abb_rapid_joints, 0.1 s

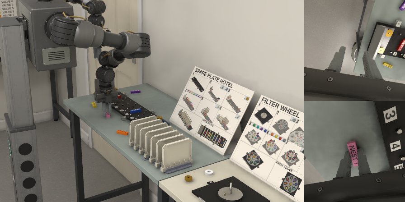R joints 75 -8 -123 104 -64 -22 -67, 314 -4 15, 0 0 -100, 100 -3 0, 15. L joints 103 61 -117 126 -74 -4 -20, 395 392 197, 0 0 -100, 13 -99 0, 40. Torso joints 881. Base. Camera -341 -2093 947, 37 85 -37, 92 -40 0
T_ROB_R: MoveAbsJ [74.7,-7.6,-122.7,104.3,-63.6,-22.3,-67.1], vmax, fine, tool0;
T_ROB_R: g_MoveTo 15.0;
T_ROB_L: MoveAbsJ [103.1,61.4,-117.0,125.7,-73.9,-3.6,-20.3], vmax, fine, tool0;
T_ROB_L: g_MoveTo 40.0;
Set_torso [881.3];
Set_base [0.0,0.0,0.0];

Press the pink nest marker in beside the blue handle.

T_ROB_R: MoveAbsJ [76.9,-7.1,-121.2,107.2,-65.1,-21.2,-64.4], vmax, fine, tool0;
T_ROB_R: g_MoveTo 0.0;
Set_base [0.1,0.0,0.0];
